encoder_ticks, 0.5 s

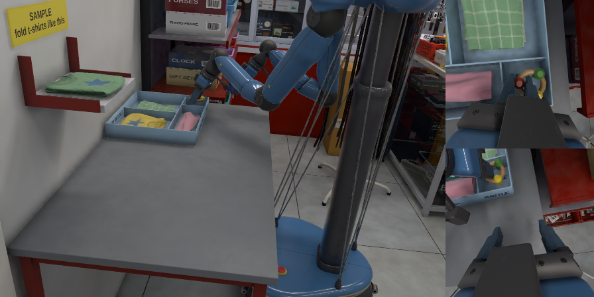R joints 4 -15 142 7 -96 -11, 414 -214 924, 52 9 -85, 16 -99 0, 79. L joints -39 27 84 -15 -87 31, 579 -110 882, 47 -4 -88, -9 -100 0, 23. Torso joints 646. Base. Camera 78 1465 1443, 20 -88 -43, -97 -25 7
2099,1880,3666,2131,953,1921,79,1608,2352,3004,1876,1058,2399,23,646,0,0,2048

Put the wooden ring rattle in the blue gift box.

2099,1880,3666,2131,953,1921,79,1609,2345,2967,1876,1100,2409,0,646,0,0,2048
